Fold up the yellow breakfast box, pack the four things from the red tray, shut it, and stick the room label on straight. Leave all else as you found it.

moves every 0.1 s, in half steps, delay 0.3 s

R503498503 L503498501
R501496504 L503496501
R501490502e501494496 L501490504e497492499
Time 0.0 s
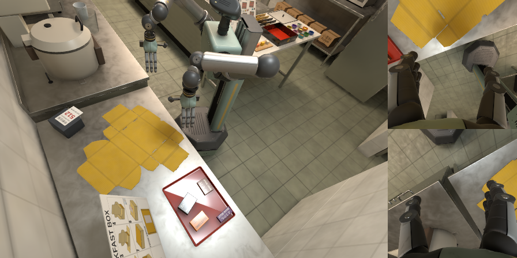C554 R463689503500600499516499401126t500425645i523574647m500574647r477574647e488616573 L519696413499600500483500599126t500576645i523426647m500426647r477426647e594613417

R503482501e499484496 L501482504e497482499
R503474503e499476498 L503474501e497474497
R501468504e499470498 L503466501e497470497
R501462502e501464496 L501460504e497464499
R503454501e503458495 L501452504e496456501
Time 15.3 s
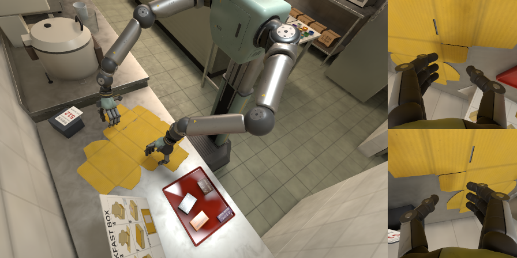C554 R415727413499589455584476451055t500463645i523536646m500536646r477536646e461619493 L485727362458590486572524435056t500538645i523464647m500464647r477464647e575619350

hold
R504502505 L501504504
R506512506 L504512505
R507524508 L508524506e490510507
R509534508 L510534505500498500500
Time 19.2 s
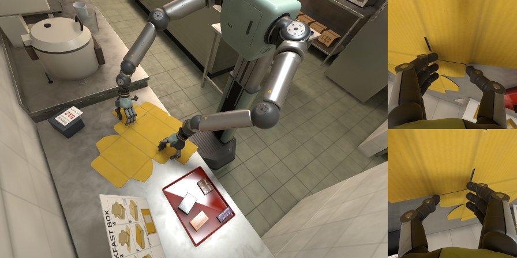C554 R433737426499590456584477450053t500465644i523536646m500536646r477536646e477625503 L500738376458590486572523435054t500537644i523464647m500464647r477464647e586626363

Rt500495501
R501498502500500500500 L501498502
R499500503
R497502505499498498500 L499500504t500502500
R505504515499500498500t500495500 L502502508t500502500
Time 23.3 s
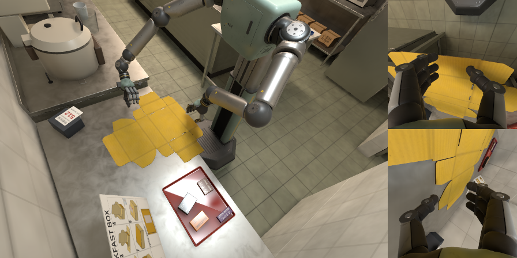C554 R438729452531551420554421471056t500462645i523536646m500536646r477536646e476637534 L535732440472595512550525417055t500537645i523464647m500464647r477464647e583631367

R504486501503502501500 L501488496
R508476500506504506500 L497478490
R517476501517506514500 L492478480499500503500
R528484502526508521500 L486482469
R532486501531510526500e473424527 L483482459499498503500
R538494501541514531500 L477490446495498506500
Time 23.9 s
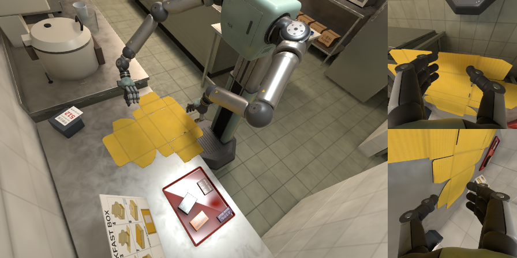C554 R439726452528555421556424467056t500462645i523536646m500536646r477536646e474633538 L534729438471595512550525417055t500537645i523464647m500464647r477464647e583629366

R544502499550518539500 L469496434495498506500
R544506499545516538500 L463500423496496508500e520476483
R531504499534512527500 L461500416496496508500
R518500498522506516500 L457500411494498508500
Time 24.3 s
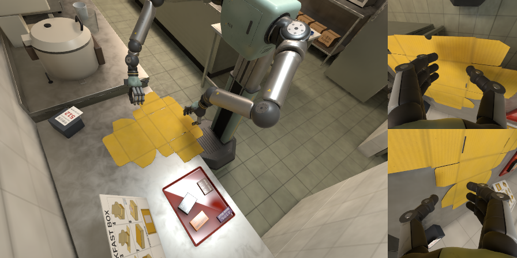C554 R446725452506578438565450443056t500462645i523536646m500536646r477536646e468617546 L529727428468594509550525417055t500537645i523464647m500464647r477464647e586625362

L456500413494498508500
L457498415494496508500
L459498416494496508500e505484494
L459498416494496508500
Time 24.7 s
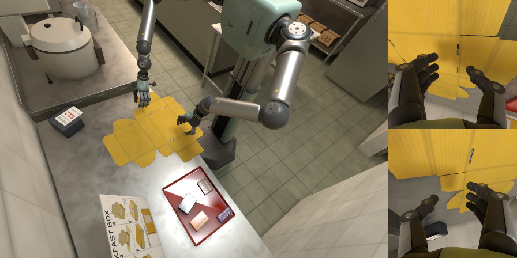C554 R451726452488589457567476430056t500462645i523536646m500536646r477536646e466611540 L520727409463593505551525417055t500537645i523464647m500464647r477464647e591620359

R503500501 L462500420494498508500
L469500434495498506500
L480498456497498503500
L489498478
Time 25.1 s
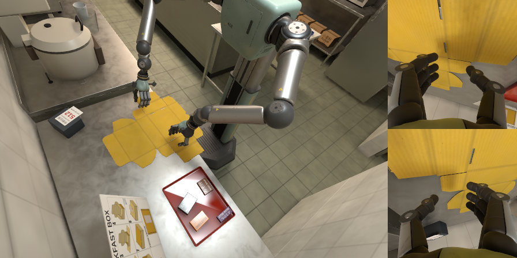C554 R451726452488590457567476430056t500462645i523536646m500536646r477536646e466611539 L510727390458591500551524418055t500537645i523464647m500464647r477464647e594617357

L498498492
hold
hold
hold
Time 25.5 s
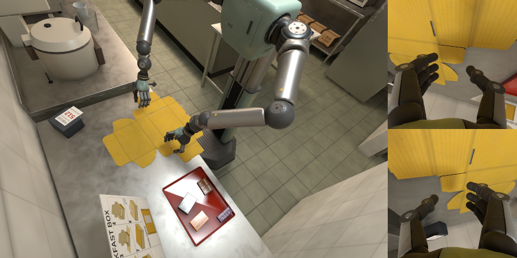C554 R451727452488590457567476430056t500462645i523536646m500536646r477536646e466611539 L506727381456590498552524418055t500537645i523464647m500464647r477464647e594617357

R503506501 L503508503
R504518501 L504518505
R508530500 L504530505
R510538499 L504538505
R507536502 L506536506e487520511
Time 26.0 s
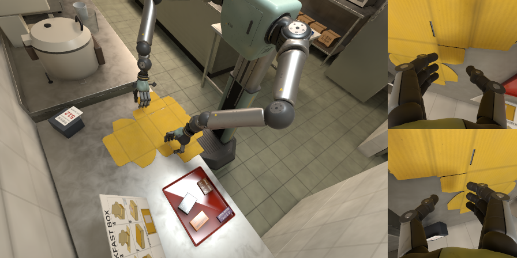C554 R451727452488590457567476430056t500462645i523536646m500536646r477536646e466611539 L506728381456590498552524418055t500537645i523464647m500464647r477464647e594617357

R505526503 L504526505e488514508
R504516501 L501516502e492510507
R504510501 L503510503e494508506
Le495504504
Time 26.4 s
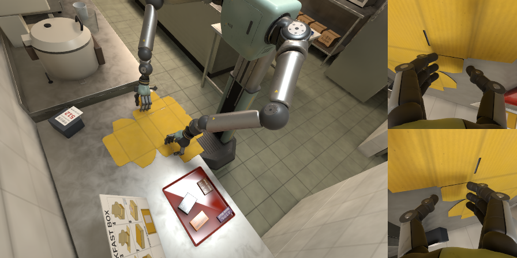C554 R452736452488590457567476430056t500462645i523536646m500536646r477536646e468617537 L506736382456590498552524418055t500537645i523464647m500464647r477464647e592622359

hold
hold
R504500501 L502502506
R509500501 L503502510t500501501
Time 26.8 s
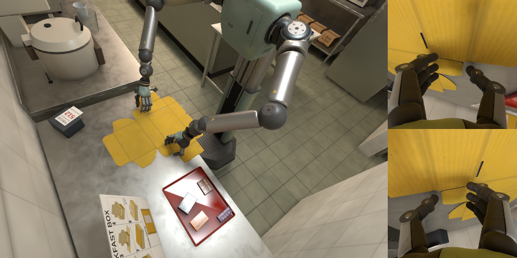C554 R452737452488590457567476430056t500462645i523536646m500536646r477536646e468618536 L506738383456590498552523418055t500537645i523464647m500464647r477464647e591623360

R518502503500502500500 L507502515
R525502507500504500500 L510502518503502501500
R536502514500506500500 L513504515503506501500
R539504519500510500500e501504510 L514506510502510499500
R534504516499510498500 L514506506502510499500
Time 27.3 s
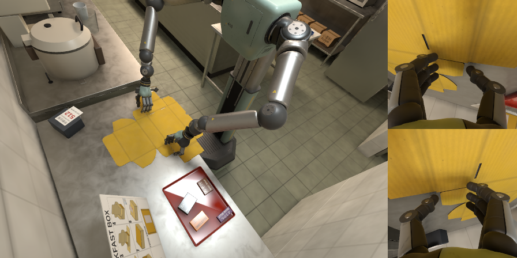C554 R454738452487590457567476430056t500463645i523536646m500536646r477536646e468618536 L507738384456590498552523418055t500538645i523464647m500464647r477464647e591623360

R523502512t500499500 L511504503502506499500t500501500
R504492511494500495500 L508492500
R480478510487496492500 L507476502
R450464507473490481500 L510458518502500499500
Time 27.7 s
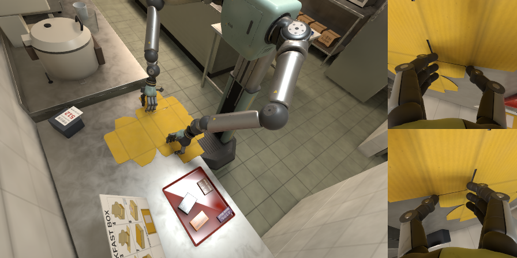C554 R461738455484590458563477426055t500463645i523536646m500536646r477536646e468619538 L508738386455589500547524415055t500537645i523464647m500464647r477464647e592623359

R428458506459482471500 L518454536503500497500e503474491
R431468501457480469500 L523470545503500495500
R441484493460480473500e515548493 L524486551503500495500
R450496486464482473500 L524496551503500495500
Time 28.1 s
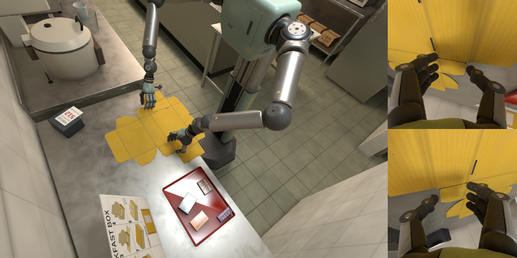C554 R457734456493586449563464431056t500462645i523536646m500536646r477536646e468617546 L510733387456590502546524414055t500538645i523464647m500464647r477464647e595620358

R455498485467484475500 L531496559503500495500
R467498483473486479500 L539496578505500494500
R481500487481492485500 L547496590506500492500e482514510
R494498495489496491500 L549494596506500492500e471514515
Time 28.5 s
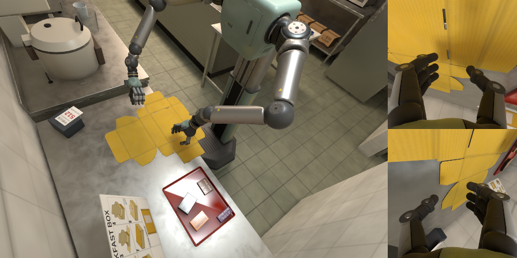C554 R445729455516568429561437452056t500462645i523536646m500536646r477536646e471625546 L514729396459591503547524415056t500538645i523464647m500464647r477464647e594619357

L547496596506500492500
L549500596506502492500
R502498499 L541504586504502492500
L532512570504500492500
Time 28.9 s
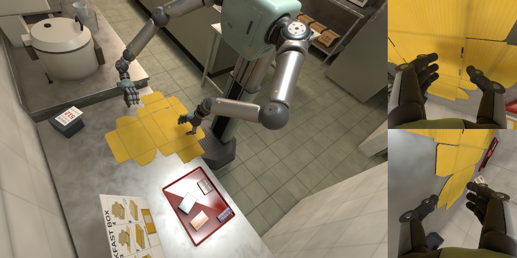C554 R438729452532551420554421471056t500462645i523536646m500536646r477536646e476637534 L524728416464593507548525416056t500538645i523464647m500464647r477464647e591622359

L524516551505500494500e474522523
L517516534503500497500
L510510518501500497500
hold
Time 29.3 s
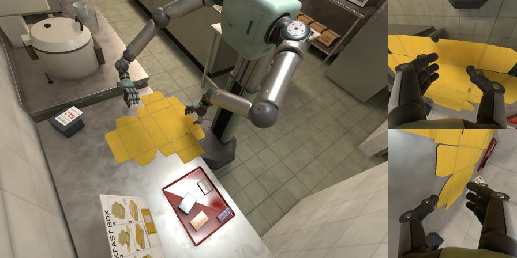C554 R438729452532551420554421471056t500462645i523536646m500536646r477536646e477638533 L532729434469594510549525417056t500538645i523464647m500464647r477464647e585628364

L503500501
hold
hold
hold
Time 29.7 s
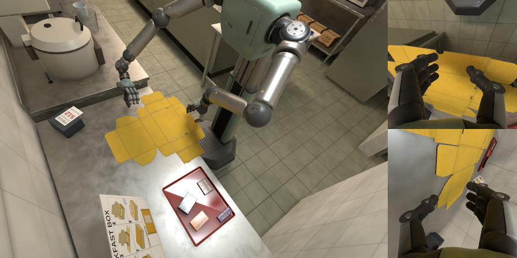C554 R438729452531551420554421471056t500462645i523536646m500536646r477536646e477638533 L535732440472595512550525417056t500538645i523464647m500464647r477464647e583631367

R500496500t500497500i500503500m500503500r500503500 L498502501
R498496501t500494500i500506500m500506500r500506500 L494506502
R496498499t500493500i500507500m500507500r500507500 L495512504
R496498499t500495500 L496520501500498500500
L500526500
Ri500501500m500501500r500501500 L501530502
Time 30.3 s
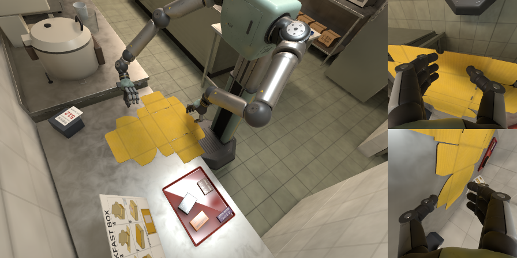C554 R438729452532551420554421471060t500460645i523538646m500538646r477538646e477638533 L534733440472595512550525417056t500538645i523464647m500464647r477464647e582631367

L503530501
L503528501
L502520499
L502512499
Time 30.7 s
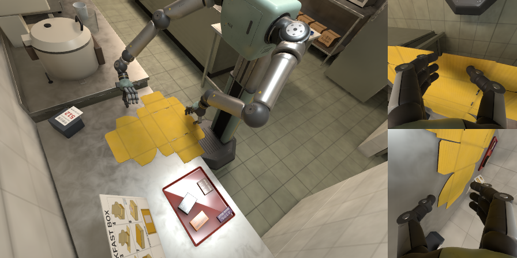C554 R437729452531551420554421471069t500456645i523543646m500543646r477543646e477639531 L533739440472595512551525417056t500538645i523464647m500464647r477464647e582634369

R508498493 Lt500499500
R515498481499498498500
R527498464 L502500499
R536500453499498496500
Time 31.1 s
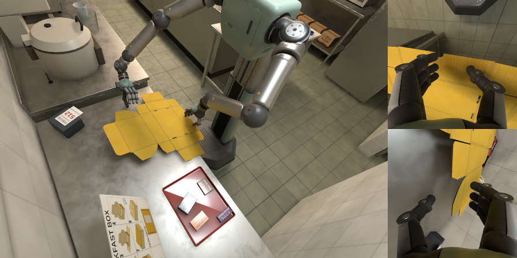C554 R437729452531551420554421471069t500456645i523543646m500543646r477543646e477639531 L533743440472595512551525417056t500538645i523464647m500464647r477464647e583637370

R540498446
R542498445499500496500
R540496446
R540496448501500497500 Lt500501500
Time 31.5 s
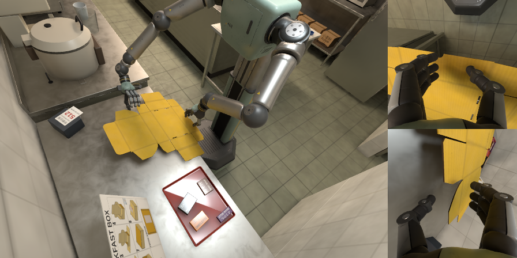C554 R441730444534549420553420473069t500456645i523543646m500543646r477543646e478640527 L533744440472595511551525417055t500537645i523464647m500464647r477464647e583637370

R528496462
R518496478
R510498491
R505498496
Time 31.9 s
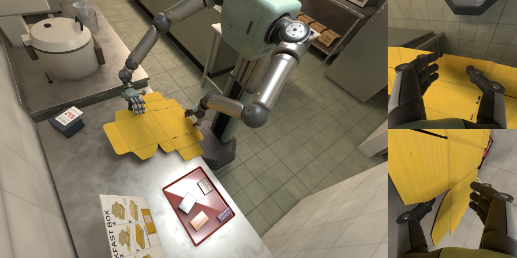C554 R449730432535549420551418473069t500456645i523543646m500543646r477543646e479640524 L533744440472595511551525417055t500537645i523464647m500464647r477464647e583637370

hold
R503496501
hold
hold
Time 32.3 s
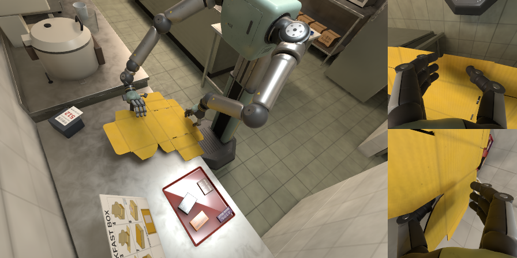C554 R452730429535549420551418472069t500456645i523543646m500543646r477543646e479640522 L533744440472595512551525417055t500537645i523464647m500464647r477464647e583637370

Rt500502500i500498500m500498500r500498500 L500490500t500501500
Rt500505500i500495500m500495500r500495500 L499480498501500502500e496484493
R504498501501500502500 L493464492499500503500
R506498500503500503500t500499500i500495500m500495500r500495500 L485452486
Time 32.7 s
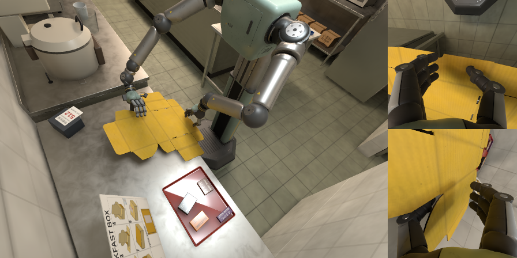C554 R452730429535549420551418472069t500456645i523543646m500543646r477543646e479640522 L533744440472595512551525417055t500537645i523464647m500464647r477464647e583637370

R506496500504502507500t500503500i500499500m500499500r500499500 L467450475496500501500
R506496498505502509500t500510499i500496500m500496500r500496500 L454458466491500499500
R506498500504502507500t500519497i500493499m500493499r500493499 L439472458483496493500
R506498500t500518496i500492499m500492499r500492499 L429486453477494488500e420476538
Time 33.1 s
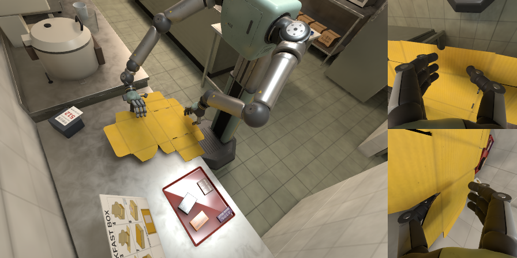C554 R452730429534550420552419472062t500459645i523538646m500538646r477538646e479639523 L531736438471595511550525417056t500538645i523464647m500464647r477464647e582632368

R503498501501500502500t500496500i500501500m500501500r500501500 L424496452474494483500e408478554
R501498502501500502500t500488502 L424498452473494481500e410484566
Rt500485503 L432502458474492483500
Rt500489502 L440506462476494484500
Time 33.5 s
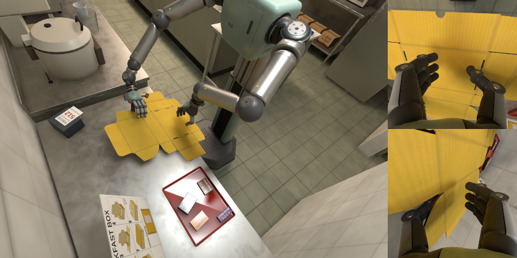C554 R453730428531554421555422469042t500472643i523532646m500532646r477532646e477637526 L518730429475597500553514416056t500538645i523464646m500464647r477464647e572627371

L463516474484496490500
L483524486491498497500
Rt500499500 L496530495
R506496498t500501499 L502530499
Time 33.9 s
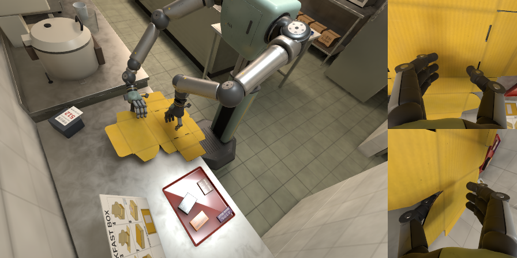C554 R452730429530554421555423468058t500460645i523536646m500536646r477536646e476636526 L503731419488598481557491418056t500538645i523464646m500464647r477464647e555624385

R509488501498496507500t500502499 L504526499500500500500
R513478508493490517500t500504499 L506524498
R521466519487482533500t500505499 Li500497503
R529460526483474545500t500506499 Li500495504
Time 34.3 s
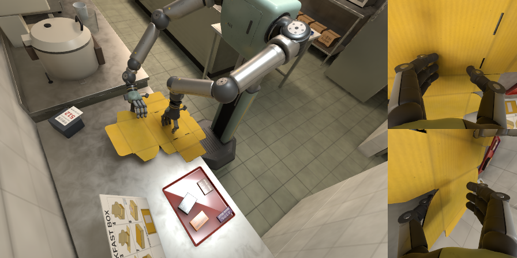C554 R453730429530554421555423468061t500457646i523536646m500536646r477536646e476636526 L500737418490597477558487419056t500538645i523466645m500464647r477464647e552627391

R532460534481466552500t500506500e476450543 Li500494504
R535466539479460555500t500506500e479450534 L511514495i500492504
R535472544481454552500t500506500 Li500491504
R533480546485452547500t500505500e490464520 Li500491504
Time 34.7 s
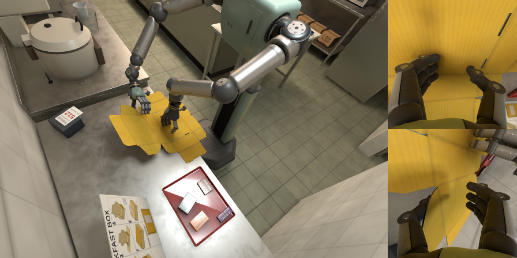C554 R456725431529554421571433480060t500458645i523536646m500536646r477536646e473630535 L499738418490597479558488419056t500538645i523468644m500464647r477464647e552628391

R531490547487450544500e493474517 Li500490504
R534502542486450542500t500504500e498488515 Li500490504
R535516533486466536500e504506520 Li500489504
R536528520488488529500 Li500489504
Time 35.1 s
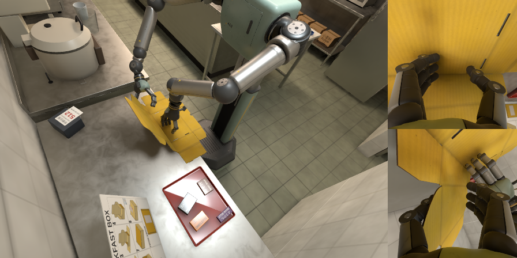C554 R463719440533554422593466515056t500462645i523536646m500536646r477536646e469620542 L500738418490597479558489419056t500538645i523467645m500464647r477464647e553628390

R534538502493516525500 Li500488504
R529540485498538521500 Li500487504
R523538478502552520500 Li500486504
R516532478502554518500
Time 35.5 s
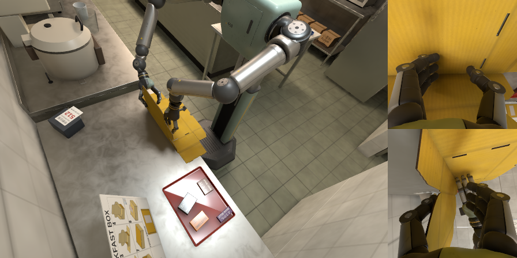C554 R471721449536557426590499544056t500462645i523536646m500536646r477536646e469619547 L500738418490597479558489419056t500538645i523467646m500464647r477464647e553628390

R514526483502542514500 Li500485503
R512526490502528508500 Li500485503
R506520494501516504500 Li500484503
R504514499
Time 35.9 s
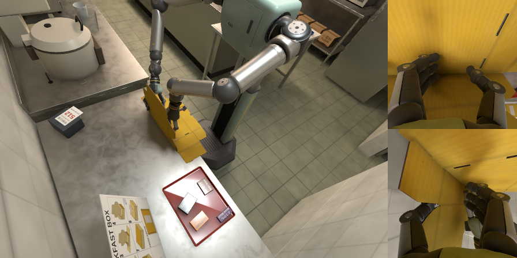C554 R474729445501560420598515512056t500462645i523536646m500536646r477536646e473628551 L500737418490597480558489419056t500538645i523467647m500464647r477464647e553628390

R502506499500502500500 Li500483502
hold
Li500482502
hold
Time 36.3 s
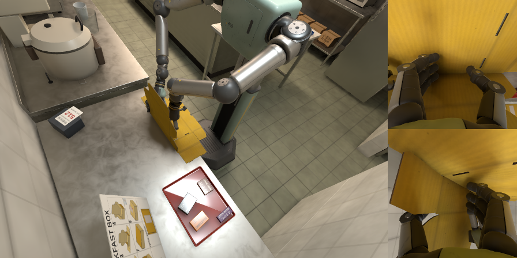C554 R474733444489561421598519501055t500463645i523536646m500536646r477536646e476633550 L500737418490597480558489419056t500538645i523466647m500464647r477464647e553628390

Li500482502
hold
Li500482502
Rt500502499 Li500481502
R504502501
R507508502
R509512503t500501500 Li500481502
R508516504
